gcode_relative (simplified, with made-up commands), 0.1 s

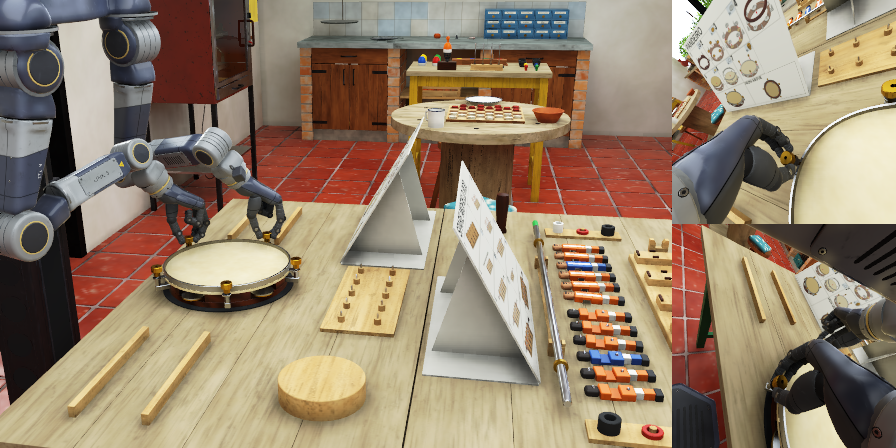R 231 89 69, 3 -3 -100, 70 71 0, 15, tips 15 32 124, 24 63 126, 6 61 125, -10 43 56, -22 42 51. L 399 145 70, -2 -1 -100, -82 -58 2, 15, tips 14 -32 124, 25 -62 126, 6 -62 126, -10 -43 56, -22 -42 51. Base. Camera 872 -1410 654, -18 93 -33, 98 19 -1

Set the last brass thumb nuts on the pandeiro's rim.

T1 G91 G1 X0.8 Y-0.8 Z-0.8 A0.0 B0.0 C0.0 S0.1
T1 M100 (thumb) -0.3 -9.5 2.4
T1 M100 (index) 0.4 4.4 0.8
T1 M100 (middle) 0.2 4.8 1.5
T2 G91 G1 X0.0 Y0.0 Z0.0 A0.0 B0.0 C0.0 S1.2
T2 M100 (thumb) -0.4 8.8 2.2
T2 M100 (index) 1.5 -5.5 1.3
T2 M100 (middle) 0.2 -4.2 1.0
